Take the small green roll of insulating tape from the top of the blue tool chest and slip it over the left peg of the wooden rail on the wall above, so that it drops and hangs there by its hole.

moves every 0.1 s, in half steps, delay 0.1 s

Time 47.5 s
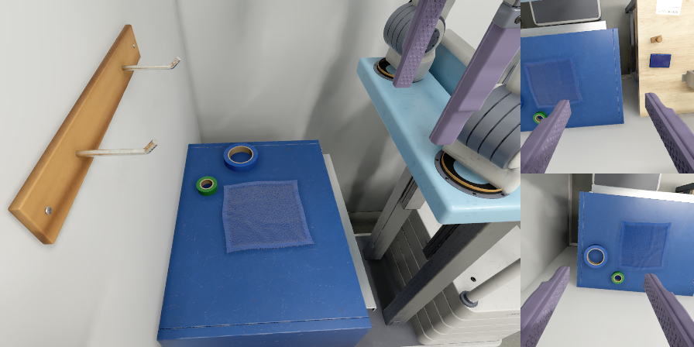C547 R524535420500600500506500400080e592492437 L538543311501600500505500400080e601492347

hold
L497512509
L493528521500502500500
L487554541500506502500
L481574558500508502500
L475592569501510504500
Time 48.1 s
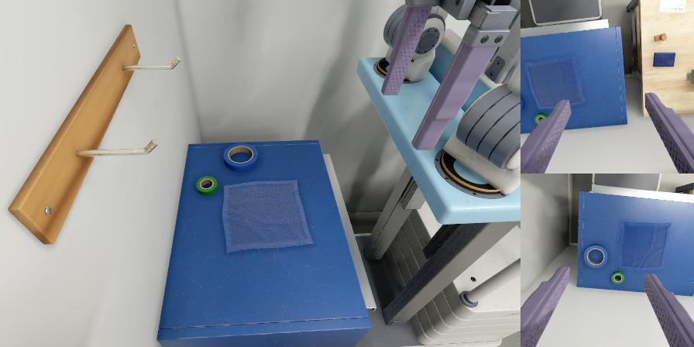C547 R524535420500600500506500400080e592492437 L536551316500600500503500400080e603492347

L470600576501510504500
L465602581501510504500
L461602582502510502500
L457600582502510502500
L453600581503510504500
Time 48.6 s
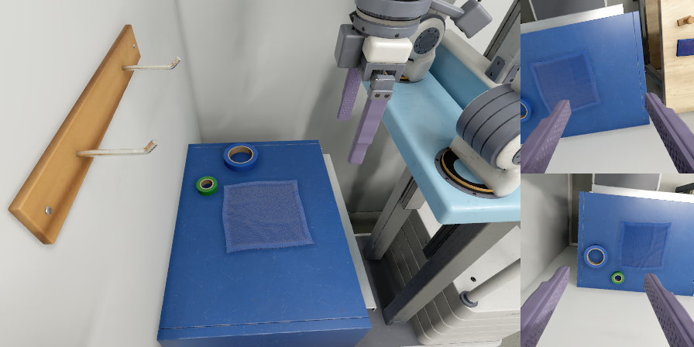C547 R524535420500600500506500400080e592492437 L528575335498600500494500400080e600492345

L448596580501510504500
L444596578501510504500
L438594577501510504500
L436594578503512504500
L432592576503512504500
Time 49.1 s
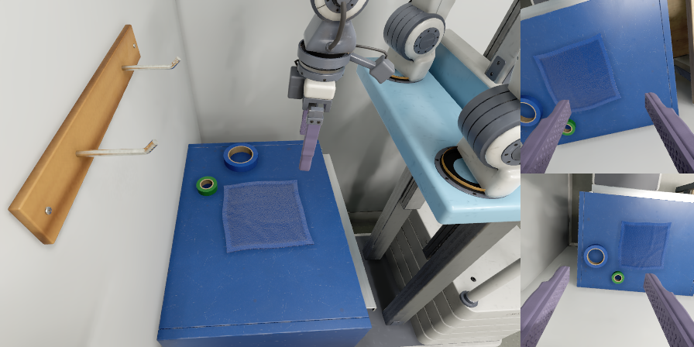C547 R524535420500600500506500400080e592492437 L517594351496600500487500401080e583493346

L429590575503510504500
L427590573501510504500
L425590573501510506500
L423590572501512506500
L420588570503512504500
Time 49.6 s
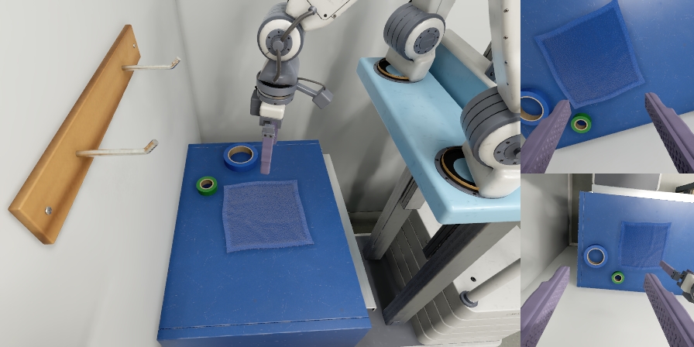C547 R524535420500600500506500400080e592492437 L501613367494600501479500402080e560502353

L420588568503510504500
L418588566501510504500
L417590564501510504500
L417590562501510504500
L417592560503510504500
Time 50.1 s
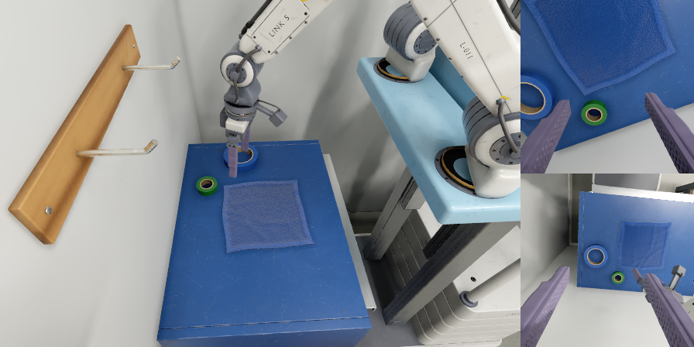C547 R524535420500600500506500400080e592492437 L484633381493600502471500404080e540519363

L419594560501512504500
L420596556501510504500
L423598551501508504500
L432594544
L447586533
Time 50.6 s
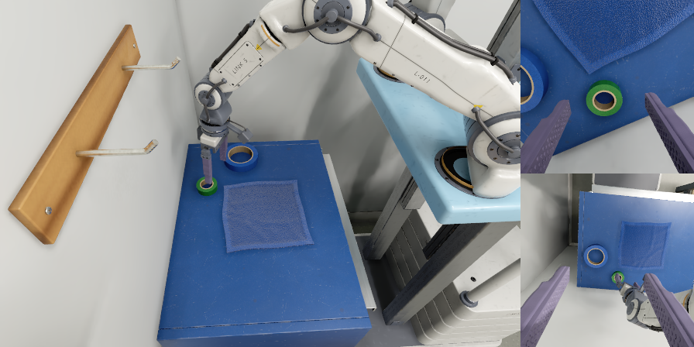C547 R524535420500600500506500400080e592492437 L467654393491600503465500406080e526543371

L463572522
L476556512
L487536506
L494518503
hold
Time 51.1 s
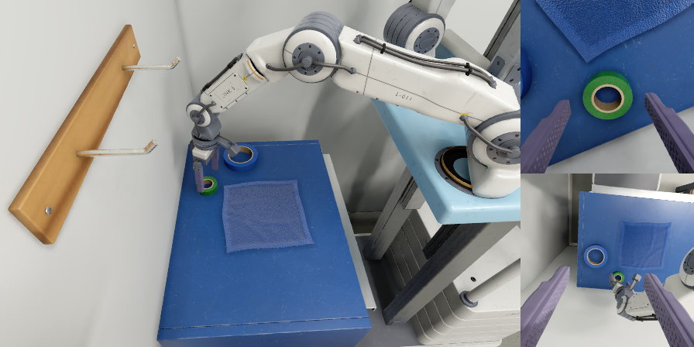C547 R524535420500600500506500400080e592492437 L462665396490599503465500406080e522557373

L500502500
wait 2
L496512501500502500500
L494526501
L492536501
L492538501
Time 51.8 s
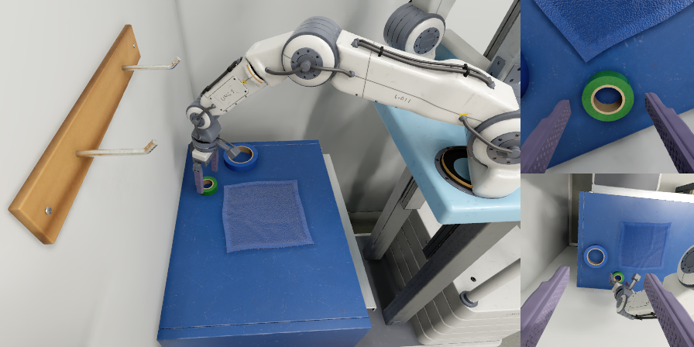C547 R523535420500600500506500400080e592492437 L461669397490599503464500407080e522560373

L494532501
L496526501
L498514500
hold
hold
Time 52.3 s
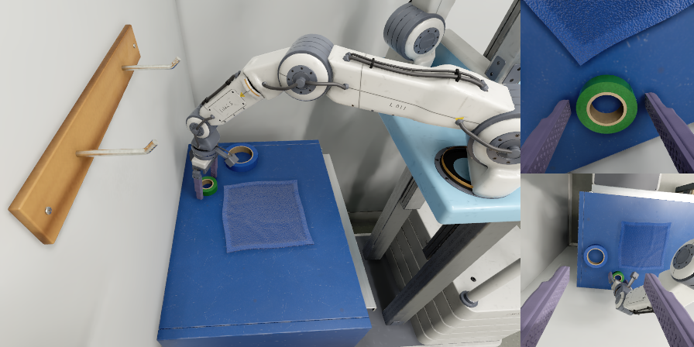C547 R524535420500600500506500400080e592492437 L460674397490599503464500407080e521565374

L500500500500500500460
L500500500500500500460
L500500500500500500460
L500500500500500500490
L500500500500500500490
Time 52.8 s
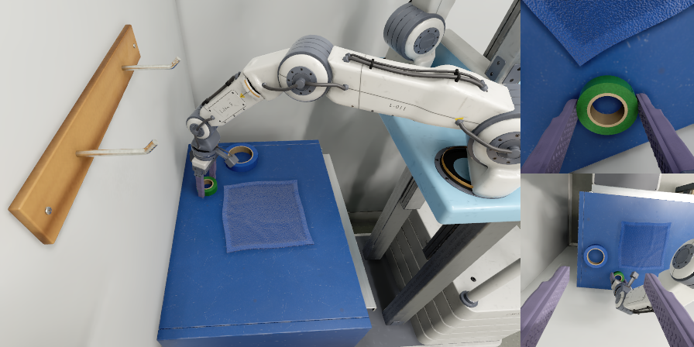C547 R524535420500600500506500400080e592492437 L460674397490599504464500407061e521566374

L500500500500500500490
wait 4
L501476496
L505450491500498500500
L508418476500496502500
L516402461500494500500
L521390444500490500500
L527388433500488500500
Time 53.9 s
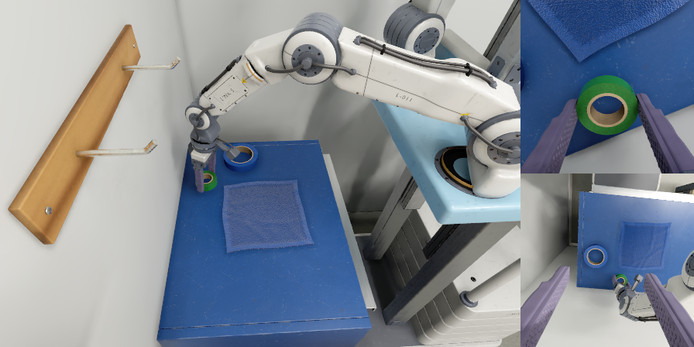C547 R524535420500600500506500400080e592492437 L462660392489599504467500406061e524548370

L530388422499488508500
L529392418501490516500
L528392414501490528500
L528394412502490536500
L526396413503490542500
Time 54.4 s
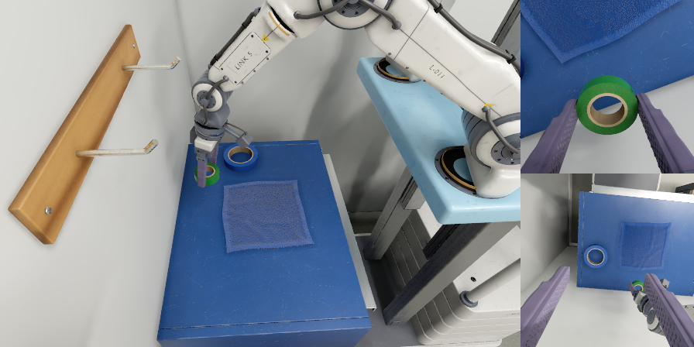C547 R523535420500600500506500400080e592492437 L468636375478597503475498403061e536522359

L526398415505490544500
L527402416505490544500
L525404419507488543500
L523406421509488543500
L522408423511490543500
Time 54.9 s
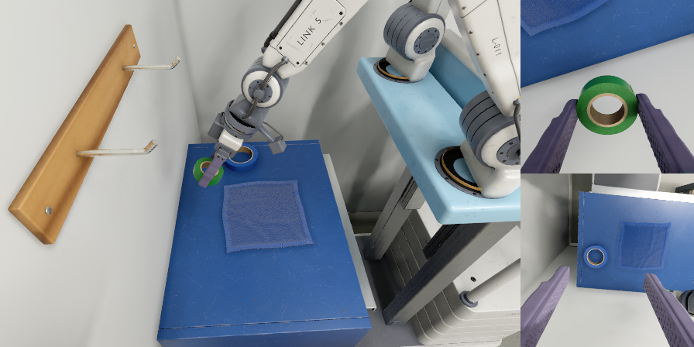C547 R524535420500600500506500400080e592492437 L473615357447585505484495401061e556504348

L522408423512490545500
L524404423512488545500
L523400421512488545500
L525396421512488545500
L525392419509486543500
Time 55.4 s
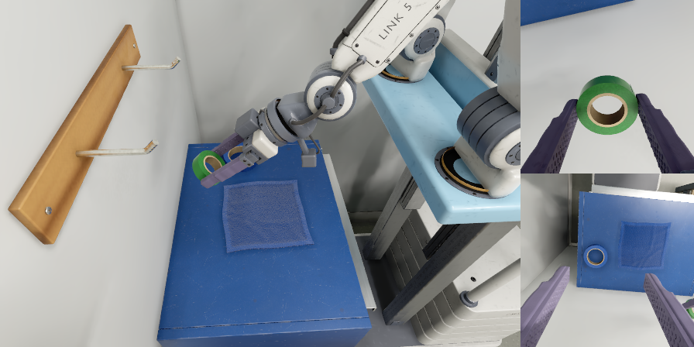C547 R524535420500600500506500400080e592492437 L478594341422562506493501400061e574496341

L525388417507486543500
L523384417505486540500
L521384417500488536500
L516394428497488531500
L511406441494490525500
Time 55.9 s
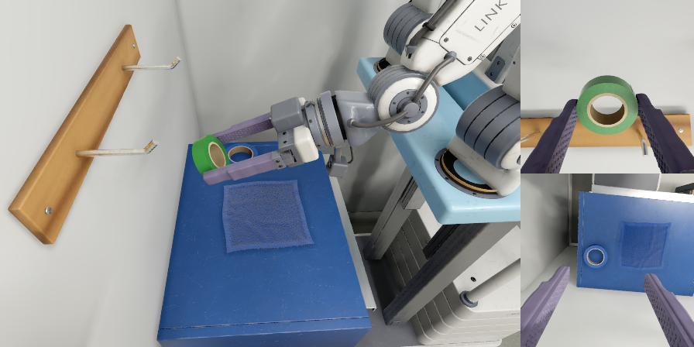C547 R524535420500600500506500400080e592492437 L483570323407536500501504400061e590493341

L503426459493492517500
L501444471494494511500
L499468484
hold
hold
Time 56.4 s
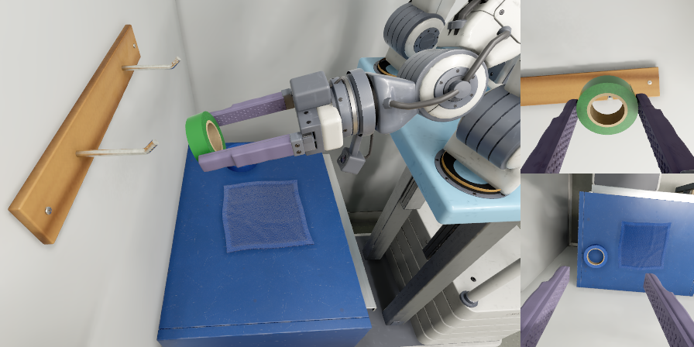C547 R524535420500600500506500400080e592492437 L483556315404526495506501400061e595492343

L500498500
hold
hold
L484500499499500506500
L467500497498500512500
L447502497497500519500
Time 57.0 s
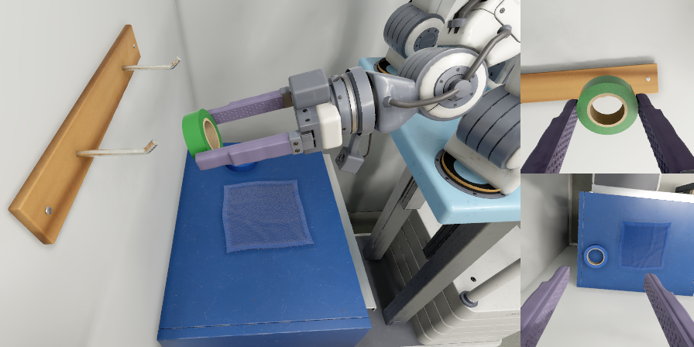C547 R524535420500600500506500400080e592492437 L481556315403523494506500400061e592492342

L439504496498500523500
L433506497498500525500
L432510495498500525500
L434512495498500525500
L436516494498500525500
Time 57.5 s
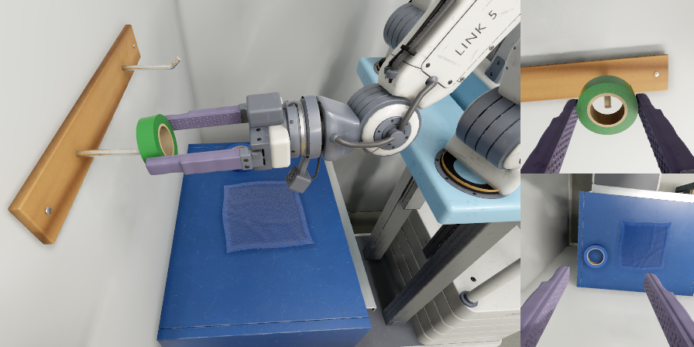C547 R524535420500600500506500400080e592492437 L467558314400506495505500400061e573497335

L442518495498500523500
L451520498497500519500
L463518498498500514500
L475516498500500512500
L486512498
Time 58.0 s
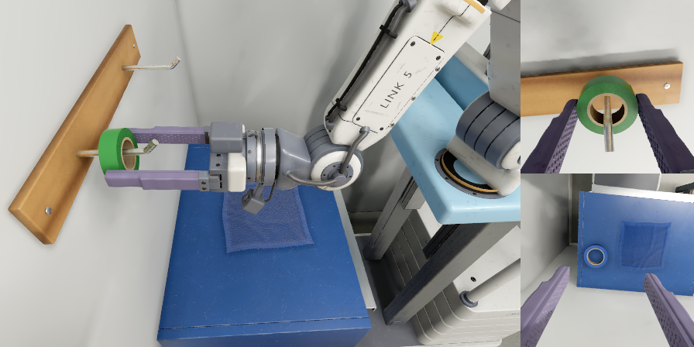C547 R524535420500600500506500400080e592492437 L457562314400492495505500400061e557504330

hold
hold
hold
L500500502500500500519
hold
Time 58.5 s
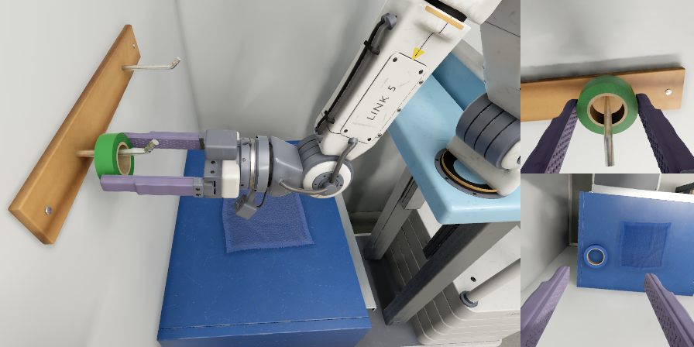C547 R524535420500600500506500400080e592492437 L456563314401491495505500400077e555506330

hold
hold
L504500499500502498500
L518500501501502494500
L539500502500500486500
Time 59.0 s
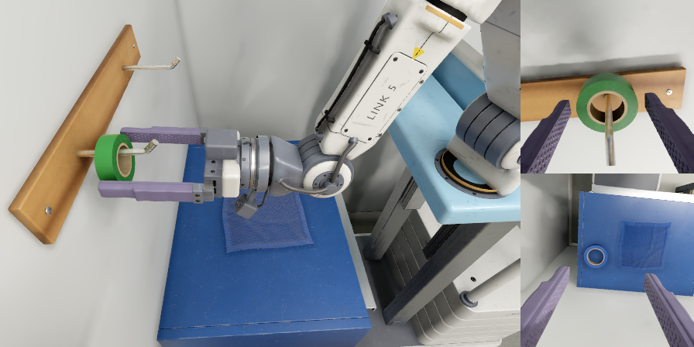C547 R523535419500600500506500400080e592492437 L457563314400493495505500400080e556505330

L563496504500500478500
L582494505501500469500
L596488504502500463500
L601482508504500461500
L596476506504500463500
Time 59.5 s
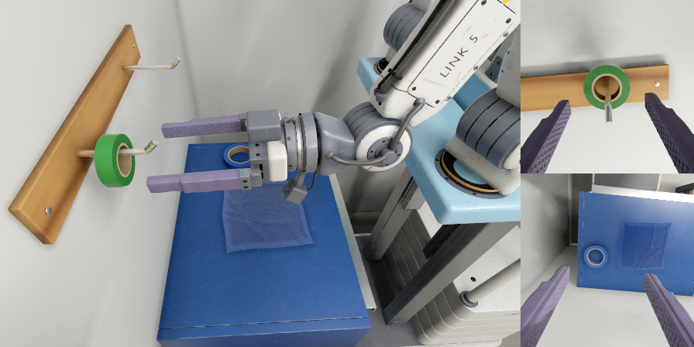C547 R524535420500600500506500400080e592492437 L474561315401514495505500400080e579495336

L586474506503500467500
L569476503501500471500
L553480501500500478500
L533486501500500486500
hold
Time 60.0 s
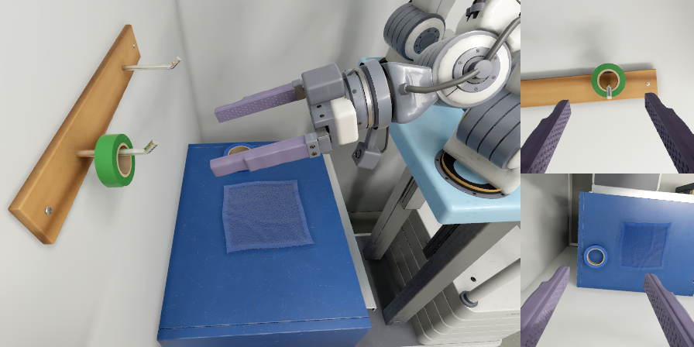C547 R524535420500600500506500400080e592492437 L488556315406533495505500400080e601492347

hold
hold
hold
hold
L500500500
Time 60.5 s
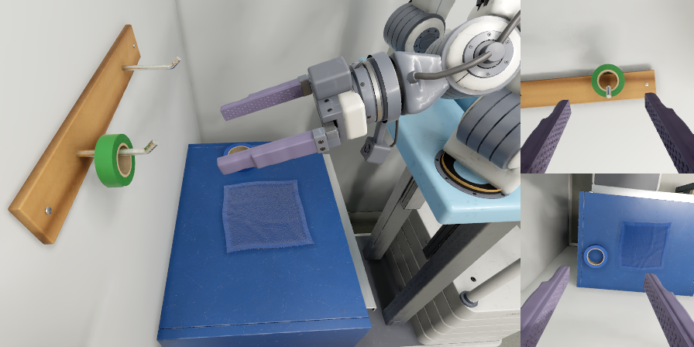C547 R524535420500600500506500400080e592492437 L489556315406534495505500400080e602492347

hold
hold
hold
hold
hold
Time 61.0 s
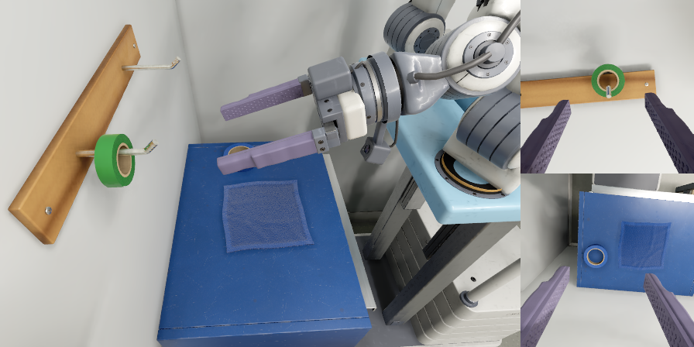C547 R524535420500600500506500400080e592492437 L489556315406534495505500400080e602492347

done
